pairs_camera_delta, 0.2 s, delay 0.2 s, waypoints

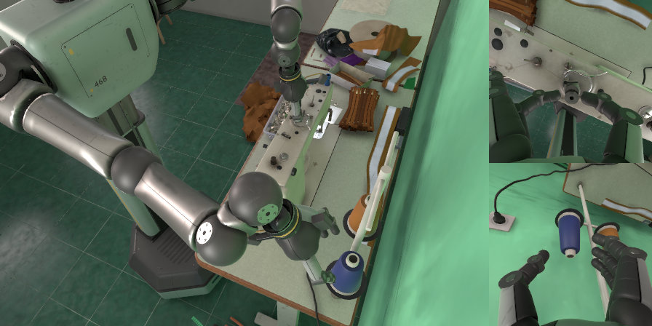R 149 166 657, 57 50 65, 1 -80 60, 68, tips 0 -44 145, 23 41 147, 0 42 146, -23 42 147. L 170 -159 1109, 28 56 78, -9 83 -56, 29, tips 0 25 129, 23 -99 132, 0 -22 130, -23 -98 133. Camera 1084, -8 -60 -80

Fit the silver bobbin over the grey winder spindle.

R: position x=+0 y=+0 z=+1 rotation rx=-0.1 ry=+0.3 rz=+0.8 thumb thumb_x=+0 thumb_y=+0 thumb_z=+0 middle middle_x=+0 middle_y=+0 middle_z=+0 ring ring_x=+0 ring_y=+1 ring_z=+0 | L: position x=-2 y=-6 z=-8 rotation rx=+0.0 ry=-1.8 rz=+1.4 grip=+1 thumb thumb_x=+0 thumb_y=+0 thumb_z=+0 index index_x=+0 index_y=-4 index_z=-3 middle middle_x=+0 middle_y=+0 middle_z=+0 ring ring_x=+0 ring_y=-4 ring_z=-3
